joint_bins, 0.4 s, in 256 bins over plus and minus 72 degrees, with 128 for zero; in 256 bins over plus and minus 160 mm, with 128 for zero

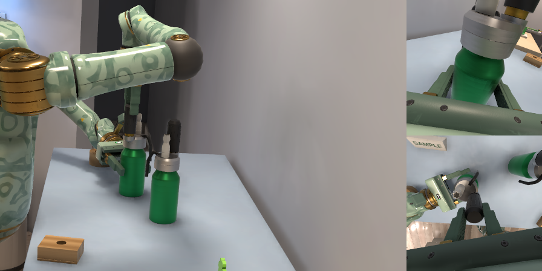R joints 108 17 -85 100 -119 118 55, 424 -21 1093, 1 0 -100, -17 -99 0, 30. L joints 80 35 -110 91 0 38 -137, 446 -16 929, -5 -98 -19, -100 5 1, 65. Torso joints 330. Base. Camera -405 -1426 1457, 58 77 -25, 81 -58 9

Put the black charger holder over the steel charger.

121 128 137 128 116 140 213 51 123 132 133 135 134 116 128 127 128 128 128 128
